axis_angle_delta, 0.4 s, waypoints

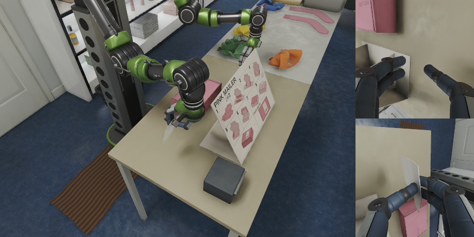R 570 -360 990, -57 -2 -82, -82 -4 58, 0, tips 0 -2 142, 12 9 145, -12 9 146. L 583 261 862, -3 -62 -79, 3 79 -62, 30, tips 0 24 146, 12 -23 147, -12 -23 147. Base. Camera 913 -794 1597, -41 55 -73, 83 55 -5

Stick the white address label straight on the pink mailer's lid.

right position: -0.5 0.0 0.3; rotation: 0.00 -1.00 -0.06 0.2; thumb: 0.0 1.9 -1.1; index: 0.0 -2.4 -1.4; middle: 0.0 -2.6 -1.6
left position: -0.4 0.0 0.3; rotation: -0.18 -0.98 0.01 0.2; gripper: 2.9; thumb: 0.0 0.0 0.0; index: 0.0 0.0 0.0; middle: 0.0 0.0 0.0
base: -0.1 0.0 0.0
